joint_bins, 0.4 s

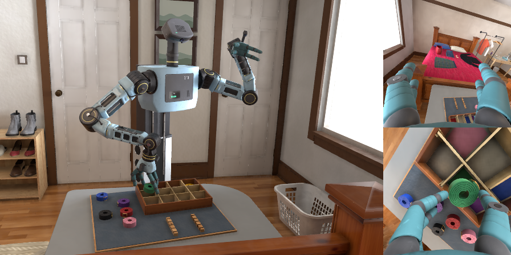R joints -26 53 -11 125 42 -94 13, 233 -319 101, -21 -8 -97, 91 34 -22, 53, tips 18 -5 130, 19 64 131, -19 92 115, -19 -28 131. L joints 58 41 4 140 -108 88 -49, 407 157 711, 80 -59 -13, -56 -80 21, 112, tips 19 66 131, 19 -66 131, -19 -66 131, -19 66 131. Torso joints 761. Base. Camera 1416 -1171 739, -69 68 -24, 69 72 4

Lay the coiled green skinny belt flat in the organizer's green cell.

137 118 112 105 116 142 121 87 128 128 128 128 128 128 128 128 128 128 128 128 128 128 128 128 128 128 128 255 128 128 128 128 128 128 128 128 128 128 128 128 128 128 128 128
